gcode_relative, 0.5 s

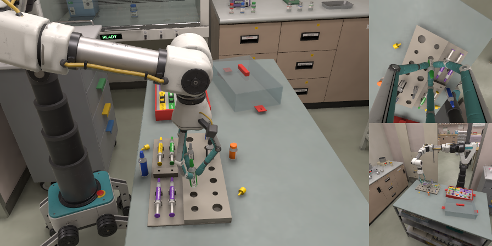R 342 -655 100, 0 0 -100, -93 38 0, 12, tips 0 -10 199, 11 7 199, -13 7 199. Base. Camera 151 -1183 629, 26 78 -57, 94 -34 -4

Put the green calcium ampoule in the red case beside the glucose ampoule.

G91 G1 X27.1 Y70.7 Z50.8 A0.0 B-0.2 C0.9 S0.0
